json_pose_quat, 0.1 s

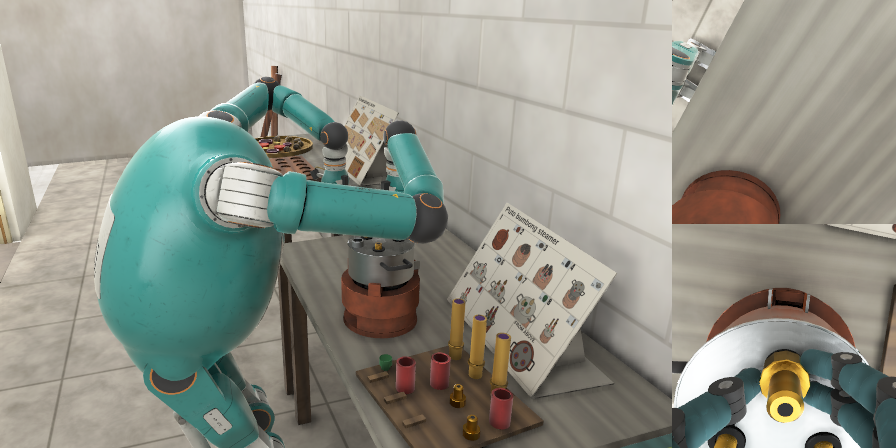R 446 7 232, 0 0 -100, 15 -99 1, 23, tips 0 -22 145, 12 19 147, -12 19 146. L 362 245 190, 0 2 -100, 87 50 1, 126, tips 0 95 132, 12 -93 134, -12 -93 134. Base. Camera -85 -1190 769, 28 89 -37, 95 -30 -2
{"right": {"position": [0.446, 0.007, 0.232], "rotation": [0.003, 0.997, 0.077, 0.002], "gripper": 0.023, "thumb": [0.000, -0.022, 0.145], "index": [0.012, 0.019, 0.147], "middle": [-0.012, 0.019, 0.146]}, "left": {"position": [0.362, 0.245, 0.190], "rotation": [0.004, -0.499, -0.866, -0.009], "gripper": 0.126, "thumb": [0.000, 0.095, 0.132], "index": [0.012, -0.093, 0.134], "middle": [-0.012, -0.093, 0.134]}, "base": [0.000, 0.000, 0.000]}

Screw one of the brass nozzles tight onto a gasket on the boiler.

{"right": {"position": [0.446, 0.006, 0.230], "rotation": [0.002, 0.996, 0.095, 0.002], "gripper": 0.027, "thumb": [0.000, -0.024, 0.145], "index": [0.012, 0.022, 0.147], "middle": [-0.012, 0.022, 0.146]}, "left": {"position": [0.363, 0.245, 0.190], "thumb": [0.000, 0.095, 0.131], "index": [0.012, -0.094, 0.134], "middle": [-0.012, -0.094, 0.134]}}
